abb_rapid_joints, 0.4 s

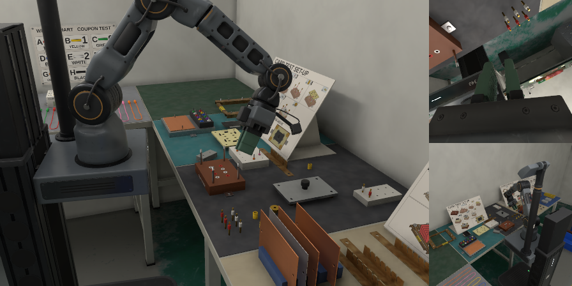R joints 15 30 100 -24 75 0, 426 -174 172, -45 -28 -85, 1 -95 31, 16. Torso joints 523. Base. Camera 205 -999 557, 16 90 -40, 98 -17 -1
MoveAbsJ [15.0,29.8,100.4,-23.8,74.5,0.0], vmax, fine, tool0;
g_MoveTo 15.8;
Set_torso [523.1];
Set_base [0.0,0.0,0.0];

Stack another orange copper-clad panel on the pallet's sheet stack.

MoveAbsJ [21.8,33.0,93.0,-18.7,74.0,7.6], vmax, fine, tool0;
